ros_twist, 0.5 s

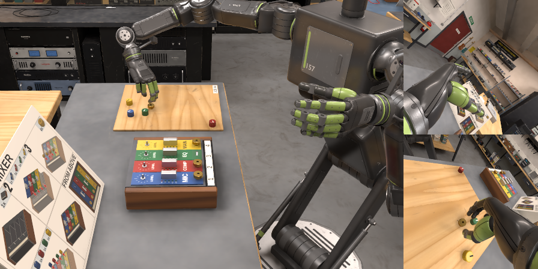R 418 -501 59, -1 1 -100, -5 100 1, 36, tips 15 21 124, 23 72 125, 6 73 125, -10 40 66, -22 39 60. L 469 254 419, 63 -77 9, -76 -64 -13, 96, tips 15 12 123, 21 -106 124, 4 -106 125, -13 -107 122, -28 -104 102. Base. Camera 1007 710 782, -47 -69 -55, -83 56 2

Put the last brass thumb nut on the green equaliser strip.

right_twist: {linear: {x: -0.011, y: 0.008, z: -0.057}, angular: {x: 0.00, y: 0.00, z: 0.00}}
right_gripper: {position: 0.022}
right_thumb: {thumb_x: 0.000, thumb_y: 0.014, thumb_z: 0.000}
right_index: {index_x: 0.000, index_y: -0.010, index_z: 0.000}
right_middle: {middle_x: 0.000, middle_y: -0.017, middle_z: 0.000}
right_ring: {ring_x: 0.000, ring_y: 0.000, ring_z: 0.000}
right_little: {little_x: 0.000, little_y: 0.000, little_z: 0.000}
left_twist: {linear: {x: 0.000, y: 0.000, z: 0.000}, angular: {x: 0.00, y: 0.00, z: 0.00}}
left_gripper: {position: 0.096}
left_thumb: {thumb_x: 0.000, thumb_y: 0.000, thumb_z: 0.000}
left_index: {index_x: 0.000, index_y: 0.000, index_z: 0.000}
left_middle: {middle_x: 0.000, middle_y: 0.000, middle_z: 0.000}
left_ring: {ring_x: 0.000, ring_y: 0.000, ring_z: 0.000}
left_little: {little_x: 0.000, little_y: 0.000, little_z: 0.000}
cmd_vel: {linear: {x: 0.000, y: 0.000}, angular: {z: 0.000}}
